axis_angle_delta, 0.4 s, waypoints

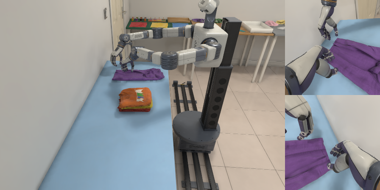R 732 -91 84, -7 8 -99, 76 65 0, 33, tips 15 23 124, 21 71 125, 4 71 125, -12 71 121, -28 73 109. L 632 35 90, -6 -9 -99, -82 57 0, 33, tips 15 -23 124, 21 -71 125, 4 -71 125, -13 -72 122, -27 -73 109. Base. Camera 552 1505 816, -2 -84 -55, -100 1 1

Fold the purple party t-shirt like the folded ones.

right position: 0.4 -0.3 -0.2; rotation: 0.00 0.21 -0.98 4.2; thumb: 0.0 0.0 0.0; index: 0.0 -0.1 0.0; middle: 0.0 0.0 0.0; ring: 0.0 -0.1 0.0; little: 0.0 -0.1 0.0
left position: 2.3 0.0 -0.1; rotation: -0.16 0.60 0.79 1.4; gripper: 3.3; thumb: 0.0 0.0 0.0; index: 0.0 0.1 0.0; ring: 0.0 0.0 0.0; little: 0.0 0.0 0.0
base: 0.0 0.0 0.0
